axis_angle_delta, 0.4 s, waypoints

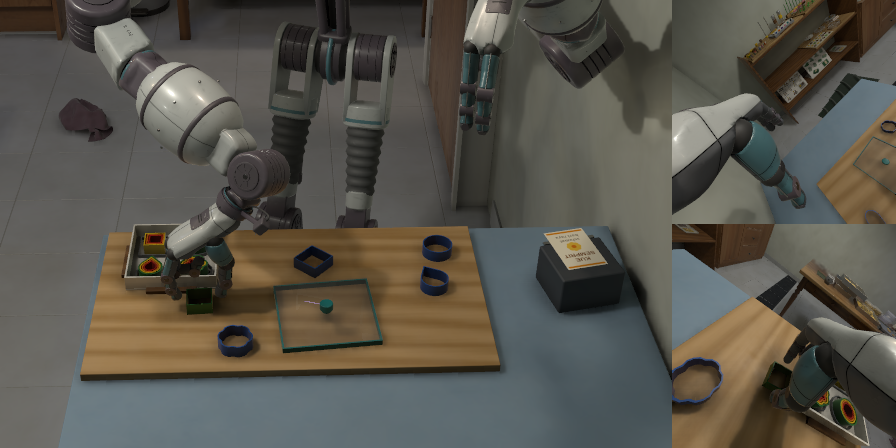R 739 -20 832, 0 0 -100, 36 -93 0, 36, tips 22 19 153, 21 97 155, 9 54 93. L 714 441 1279, 0 0 -100, -100 0 0, 119, tips 21 13 152, 30 -130 154, 6 -130 154. Base. Camera 2160 613 2077, -79 -21 -58, -27 96 1

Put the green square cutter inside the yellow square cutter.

right position: 0.0 0.0 -0.6; rotation: -0.14 -0.85 0.51 0.1; gripper: 3.6; thumb: 0.0 0.0 0.0; index: 0.0 0.0 0.0; middle: 0.0 0.0 0.0
left position: 0.0 0.0 0.0
base: 0.0 0.0 0.0
